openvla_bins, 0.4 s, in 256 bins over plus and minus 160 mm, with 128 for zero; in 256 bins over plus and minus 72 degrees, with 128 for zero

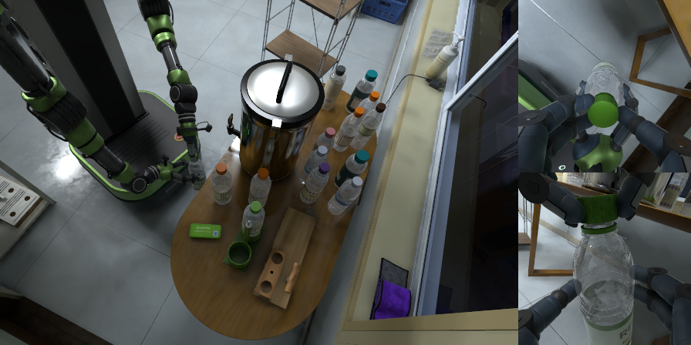R -261 -7 1211, 96 0 27, 20 65 -74, 50, tips 0 -34 145, 12 34 147, -12 34 147. L -255 -66 1157, -1 74 67, 20 66 -72, 21, tips 0 20 145, 12 -19 145, -12 -17 146. Base. Camera 1435, 9 -47 -88

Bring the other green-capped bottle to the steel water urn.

128 128 128 128 128 128 72 128 128 128 128 128 128 128 128 128 128 128 128 127 128 128 16 128 149 137 128 110 135 128 110 135 128 128 128
